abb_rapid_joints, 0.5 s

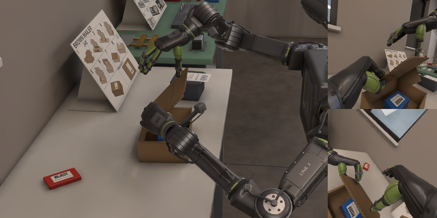R joints 97 23 -60 95 62 -81 40, 548 -6 1059, 27 13 -95, 84 44 30, 96, tips 15 -13 123, 21 103 125, 4 106 125, -13 107 122, -27 101 104. L joints 52 44 -42 99 105 -29 8, 554 73 956, 8 -89 -45, -80 21 -56, 2, tips 14 -30 123, 20 -46 124, 4 -47 124, -12 -47 120, -27 -49 109. Torso joints 251. Base. Camera 372 1540 1724, 10 -89 -45, -100 -9 -4
T_ROB_R: MoveAbsJ [97.4,23.3,-60.5,94.7,62.1,-81.2,40.2], vmax, fine, tool0;
T_ROB_R: g_MoveTo 96.0;
T_ROB_R: Set_thumb [15.1,-12.6,122.8];
T_ROB_R: Set_index [21.1,103.3,125.0];
T_ROB_R: Set_middle [4.2,106.1,125.4];
T_ROB_R: Set_ring [-12.7,106.7,121.8];
T_ROB_R: Set_little [-27.2,101.1,104.0];
T_ROB_L: MoveAbsJ [52.2,44.3,-41.6,99.0,105.1,-29.5,7.7], vmax, fine, tool0;
T_ROB_L: g_MoveTo 1.5;
T_ROB_L: Set_thumb [13.7,-30.2,123.4];
T_ROB_L: Set_index [20.1,-46.4,124.1];
T_ROB_L: Set_middle [4.3,-47.0,124.3];
T_ROB_L: Set_ring [-11.7,-47.0,120.2];
T_ROB_L: Set_little [-27.4,-48.5,109.4];
Set_torso [251.5];
Set_base [0.0,0.0,0.0];

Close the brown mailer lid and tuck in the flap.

T_ROB_R: MoveAbsJ [89.4,29.8,-61.6,112.9,50.4,-77.6,50.9], vmax, fine, tool0;
T_ROB_R: Set_thumb [14.9,-12.7,123.2];
T_ROB_R: Set_index [21.2,105.6,124.3];
T_ROB_R: Set_middle [4.2,106.3,125.4];
T_ROB_R: Set_ring [-12.7,106.9,121.8];
T_ROB_R: Set_little [-27.8,103.5,102.7];
T_ROB_L: MoveAbsJ [52.7,44.2,-42.1,98.3,105.1,-30.3,9.0], vmax, fine, tool0;
T_ROB_L: g_MoveTo 0.0;
T_ROB_L: Set_thumb [11.8,-59.2,111.5];
T_ROB_L: Set_index [20.6,-40.7,121.7];
T_ROB_L: Set_middle [5.9,-31.3,113.8];
T_ROB_L: Set_ring [-11.5,-44.9,119.0];
T_ROB_L: Set_little [-27.5,-49.0,109.4];
Set_base [0.2,0.1,0.0];
